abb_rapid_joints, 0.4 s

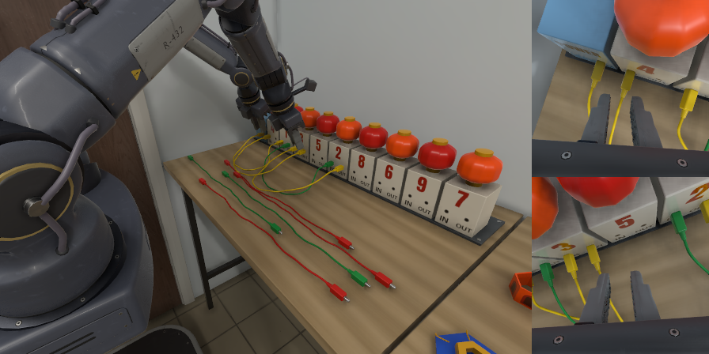R joints -27 66 0 67 -43 38 71, 636 65 95, 43 5 -90, -24 -96 -17, 21. L joints 5 52 3 77 -61 38 49, 654 287 86, 38 25 -89, 23 -96 -17, 21. Torso joints 495. Base. Camera 143 -515 379, 49 74 -46, 82 -57 -5
T_ROB_R: MoveAbsJ [-27.1,66.0,-0.3,67.1,-43.1,38.2,71.2], vmax, fine, tool0;
T_ROB_R: g_MoveTo 20.8;
T_ROB_L: MoveAbsJ [4.6,52.1,2.5,77.4,-60.5,38.5,49.2], vmax, fine, tool0;
T_ROB_L: g_MoveTo 20.8;
Set_torso [495.3];
Set_base [0.0,0.0,0.0];

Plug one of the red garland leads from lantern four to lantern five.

T_ROB_R: MoveAbsJ [-31.8,58.5,-10.1,80.7,-41.8,38.7,89.2], vmax, fine, tool0;
T_ROB_L: MoveAbsJ [-4.1,48.6,-4.4,85.1,-60.2,42.3,73.5], vmax, fine, tool0;
Set_base [-0.2,-0.1,0.0];
